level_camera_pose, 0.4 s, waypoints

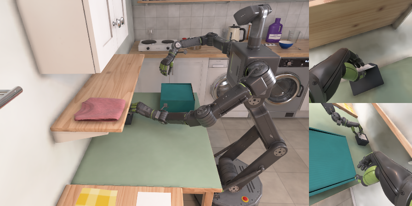R 83 615 1473, -7 100 -7, -68 -10 -73, 21, tips 15 29 124, 21 65 125, 4 65 125, -13 66 122, -28 67 109. L -151 719 1138, -72 49 49, 55 83 -3, 14, tips 15 -32 125, 21 -60 126, 4 -63 125, -12 -64 121, -28 -65 109. Base. Camera 1625, -1 51 86, 100 3 0
R521654618493600493432490427021t500500500i500500500m500500500r500500500l500500500 L462680534428549549555583497014t500500500i500500500m500500500r500500500l500500500 B500500500

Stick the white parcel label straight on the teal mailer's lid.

Rm500500499r500499500 L462680534428549549555583497000t500492500i500509500m500508500r500508500l500509500
